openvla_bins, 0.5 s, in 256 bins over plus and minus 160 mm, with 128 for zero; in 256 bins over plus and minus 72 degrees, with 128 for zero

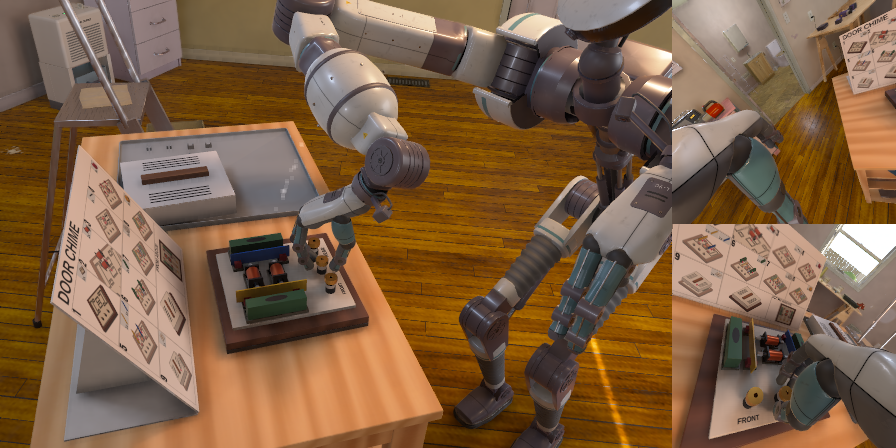R -25 68 1071, -4 81 59, -96 -19 19, 26, tips 21 35 153, 33 81 155, 9 82 155. L 304 91 663, -5 82 57, 72 -37 59, 119, tips 22 14 152, 30 -130 154, 6 -130 154. Base. Camera 732, 5 -82 -57

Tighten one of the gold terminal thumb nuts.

129 127 129 132 47 71 56 128 128 128 128 128 128 128 128 128 128 128 128 128 128 128 255 128 128 128 128 128 128 128 128 128 128 128 128
